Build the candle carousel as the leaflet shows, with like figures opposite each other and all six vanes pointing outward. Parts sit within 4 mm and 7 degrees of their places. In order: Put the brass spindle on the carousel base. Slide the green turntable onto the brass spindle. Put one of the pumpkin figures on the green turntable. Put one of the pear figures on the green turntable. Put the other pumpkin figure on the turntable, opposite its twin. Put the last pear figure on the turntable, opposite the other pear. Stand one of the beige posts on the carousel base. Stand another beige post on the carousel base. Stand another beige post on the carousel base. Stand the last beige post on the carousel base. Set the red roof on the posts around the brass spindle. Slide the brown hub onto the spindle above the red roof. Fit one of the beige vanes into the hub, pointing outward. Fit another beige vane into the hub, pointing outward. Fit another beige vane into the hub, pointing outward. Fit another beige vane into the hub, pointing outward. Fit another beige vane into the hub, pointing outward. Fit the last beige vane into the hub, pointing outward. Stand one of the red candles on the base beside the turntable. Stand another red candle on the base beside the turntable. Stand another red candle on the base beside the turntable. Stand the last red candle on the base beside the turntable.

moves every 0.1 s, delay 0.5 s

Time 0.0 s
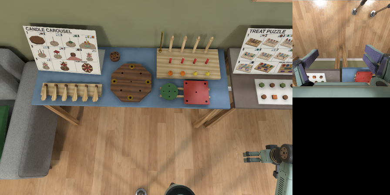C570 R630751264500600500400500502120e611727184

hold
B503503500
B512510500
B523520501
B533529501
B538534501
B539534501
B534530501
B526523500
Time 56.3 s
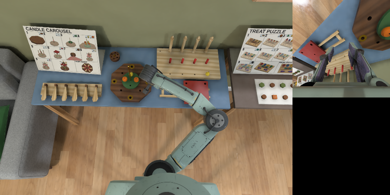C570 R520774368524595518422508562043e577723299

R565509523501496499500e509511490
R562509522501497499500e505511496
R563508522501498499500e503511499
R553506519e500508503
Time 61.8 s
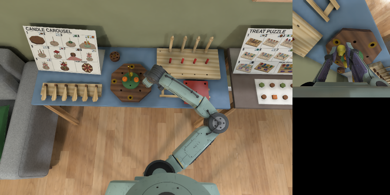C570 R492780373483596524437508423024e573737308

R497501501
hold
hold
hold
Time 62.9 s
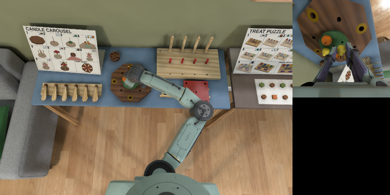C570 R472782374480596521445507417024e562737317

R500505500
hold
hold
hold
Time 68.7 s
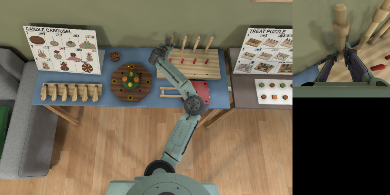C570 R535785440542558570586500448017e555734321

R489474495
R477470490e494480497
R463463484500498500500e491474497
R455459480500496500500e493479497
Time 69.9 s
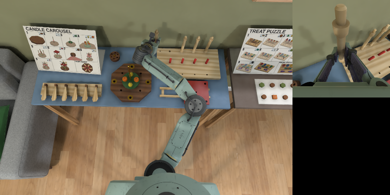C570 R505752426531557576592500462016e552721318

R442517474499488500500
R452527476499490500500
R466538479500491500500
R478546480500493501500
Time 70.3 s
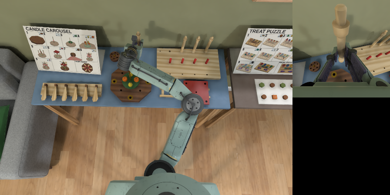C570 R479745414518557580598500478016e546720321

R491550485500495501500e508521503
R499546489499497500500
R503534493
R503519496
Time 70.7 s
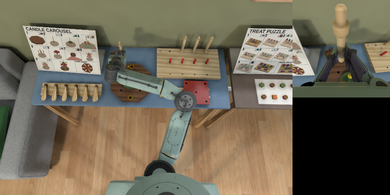C570 R458755404506557582600499493016e540724325

R502509498
R501504499
hold
hold
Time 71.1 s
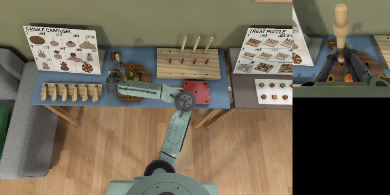C570 R457773399502557582600500498016e543732326

hold
R500505501500500501500
R500510500
R501511500
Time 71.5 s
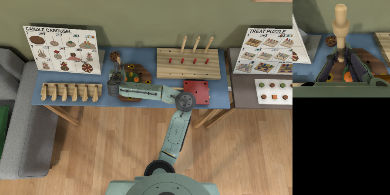C570 R457776398502558582600500498016e543734326

R500508500
R500506500
R500505500
R500504500
hold
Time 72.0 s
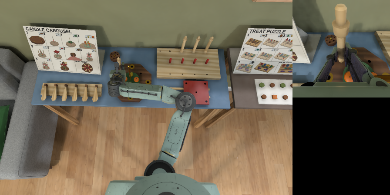C570 R457779398501558582600500498016e544735327

hold
R500504500
R500507500
R500507500
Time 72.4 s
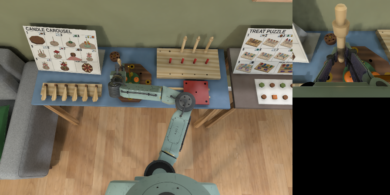C570 R457781398501558582600501498016e544737327

R500505500500500500517
hold
hold
hold
hold
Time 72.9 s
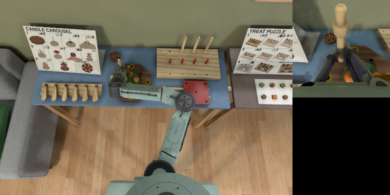C570 R457783398501558582600501498016e544738327

hold
hold
hold
R500497495
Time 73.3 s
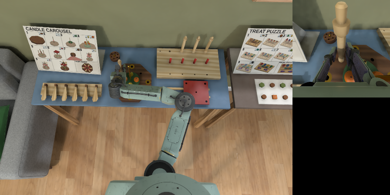C570 R457784398501558582600501498033e544738327

R500493490
R499488484
R500485479
R500479470e506482494
R502473462
R506468456500501500500
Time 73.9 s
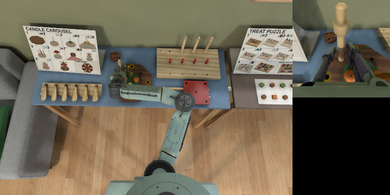C570 R457783396501558582600501498034e544737327

R512467454500502500508
R518473462500503500500
R525481474499503499500
R532489490499503499500
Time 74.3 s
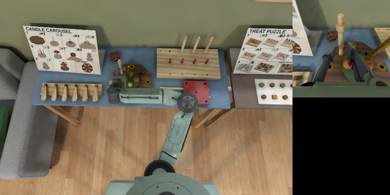C570 R458774384501557582600501498034e547731324

R540494504500504500500
R549500519500504500500
R555504529500504500500e539508471
R559507535500505500500
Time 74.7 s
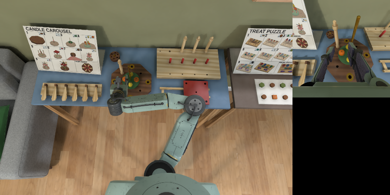C570 R465763368503557582600501495042e553725319

R557508538500505500500
R556510540500505500500
R554510541500505500500
R556511543500505499500
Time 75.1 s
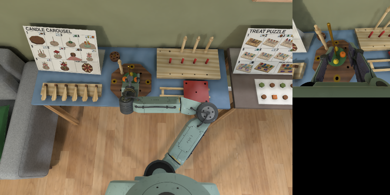C570 R484762375508558581600501490042e569727309

R555511543501505499500
R555512544501505500500
R554513544501505500500e504509497
R554514543500504500500e500509502
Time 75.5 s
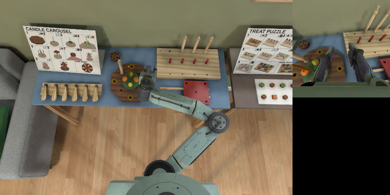C570 R508766392514558580599501483042e579733300

R552514542500503500500
R544513537501502500500
R534512530
R523509521
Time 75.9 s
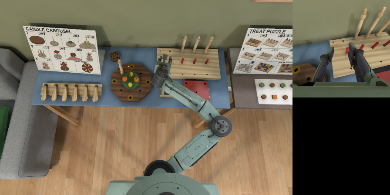C570 R530771410520558579597500476042e582738298

R513506513
R505502506
R501500502
hold
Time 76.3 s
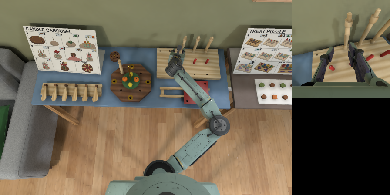C570 R549777426522558579596500473042e581743300

hold
R500500501
hold
hold
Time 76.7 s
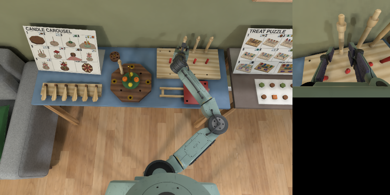C570 R553778430522557579596500473042e581744301

hold
R501504505
R503508510
R505512515
R505512517
R505511516
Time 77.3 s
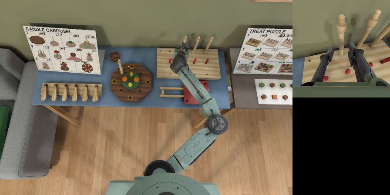C570 R553778430522557579596500473042e581744301

R503509513500500500467
R503506508
R501504505
R501501502
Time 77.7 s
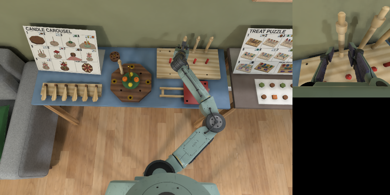C570 R555782436522557579596500473042e578747305

hold
hold
R500495500
R500491500
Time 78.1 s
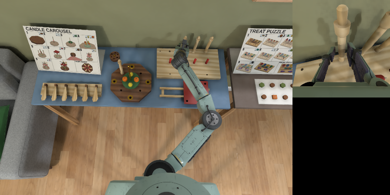C570 R556785440522558579596500473026e575749307

R500485500
R498482499
R489482495e500485498
R476484489500499500500e500486499
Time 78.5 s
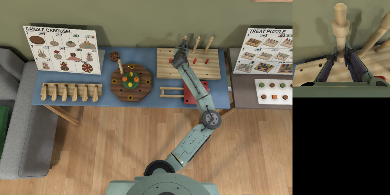C570 R556785440522557579596500473016e575749307

R460487482500495500500
R447490476500490500500
R438492470500486500500
R436494467499484500500
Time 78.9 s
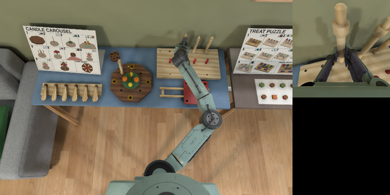C570 R554778439522557579596500473016e575744307

R436497464499482500500e506494492
R435499461500481500500e505495493
R438503460500482500500
R439506459499483500500
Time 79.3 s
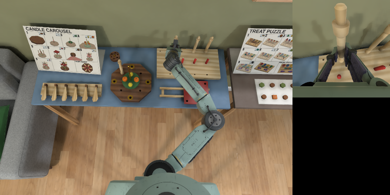C570 R533773429512557581599500485016e577741305

R448508464499487500500
R456508469499491501500
R470506478499495501500
R482504487
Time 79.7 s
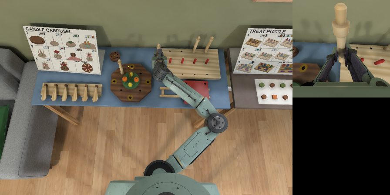C570 R507773412492557582599499510016e580740302

R491502494500499500500
hold
R499500499
hold
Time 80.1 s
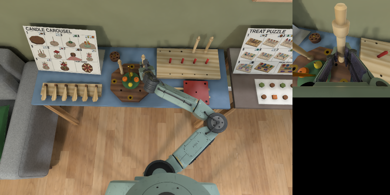C570 R490775399481557580597500523016e579741303

hold
hold
R500506501
R500511501500500501500
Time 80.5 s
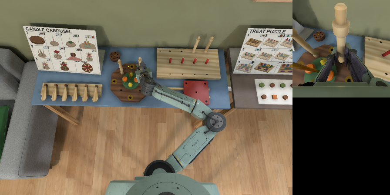C570 R487776398480557579597500524016e578742304

R500511500
R500508500
R500506500
R500506500
hold
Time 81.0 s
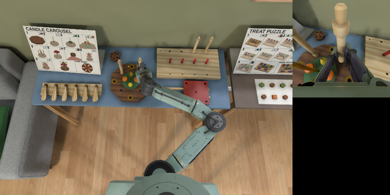C570 R487778398480557579597500524016e578743304

hold
hold
R500504500
R500507500
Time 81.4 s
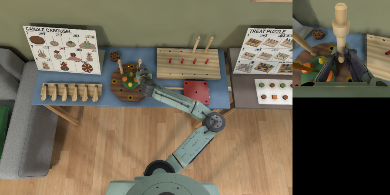C570 R487781398480557579597501524016e578745304

R500507500
R500504500500500500517
hold
R500501500
hold
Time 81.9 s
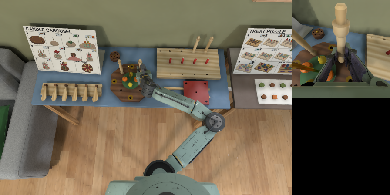C570 R487783398480557579597501524016e578747304

hold
hold
hold
hold
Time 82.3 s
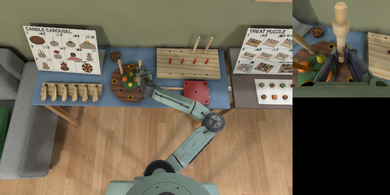C570 R487784398480557580597501524025e578747304

R501497496
R502494491
R503490486
R505487483
R509486483
R515488485499501500500
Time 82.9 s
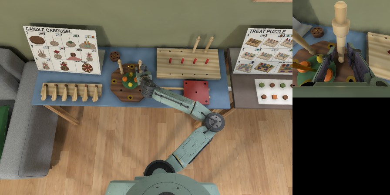C570 R487784397480557579597501524033e579747304

R528490492499502500500
R541492500500504500508
R552494511500507500500
R559496520500510500500
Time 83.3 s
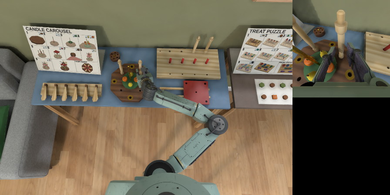C570 R490779391480557580597501524033e582744299

R561498527500512500500e507497486
R560499530500513499500e503495493
R559498533500514499500
R557499533500514500500
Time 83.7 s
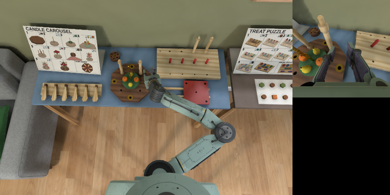C570 R506775391485557580598501518037e589742289

R559500534500514500500
R557502534501514499500
R556503534501513499500
R554505533500511499500
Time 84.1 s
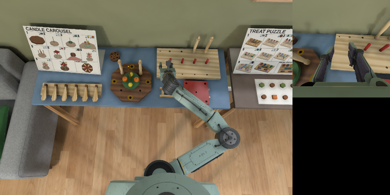C570 R531775403499558582600501500041e591741285

R547506528500508500500
R536507522501505500500
R524506515
R514504509
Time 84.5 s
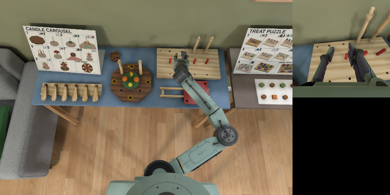C570 R555775418515558580598500481041e589742290

R506502505500501499500
hold
hold
R500500500
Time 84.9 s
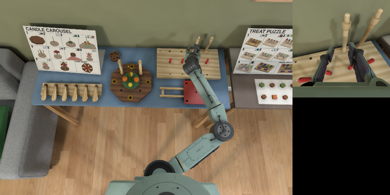C570 R571778428522558579596501473041e586745294

hold
hold
hold
R501504505
